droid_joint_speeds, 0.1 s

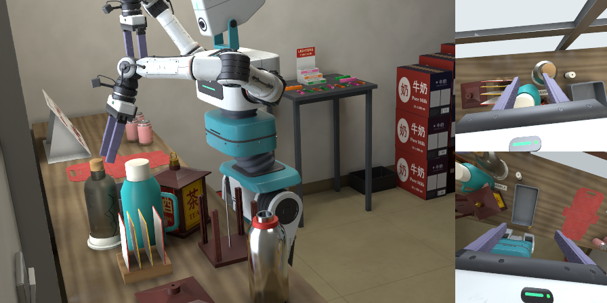R joints 154 22 -114 85 -33 102 -124, 357 -107 484, 0 0 -100, 0 -100 0, 128. L joints 120 41 -109 94 95 -74 49, 578 212 290, 39 -2 -92, -3 -100 1, 62. Torso joints 400. Base. Camera 946 1778 783, -41 -86 -31, -89 45 -7

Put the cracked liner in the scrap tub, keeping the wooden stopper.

[0.01, -0.03, 0.01, -0.10, 0.02, 0.07, -0.02, 0.00, -0.03, -0.45, -0.01, -0.49, 0.26, 0.10, -0.33, 0.52, -0.024, 0.000, 0.000, 0.00]
